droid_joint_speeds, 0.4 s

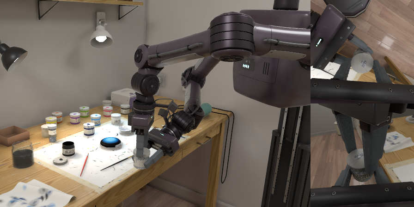R joints -1 49 -57 120 31 -28 -150, 460 -99 122, 85 31 -42, 34 -94 0, 46. L joints 96 -8 -110 73 -72 11 137, 461 -98 162, 1 1 -100, 57 82 1, 51. Torso joints 754. Camera 812 731 576, -41 -87 -28, -91 41 5

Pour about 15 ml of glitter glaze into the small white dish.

[0.00, 0.00, 0.00, 0.00, 0.00, 0.00, 0.00, 0.67, -0.03, 0.00, 0.07, -0.04, -0.07, -0.03, 0.47, 0.62, 0.001]
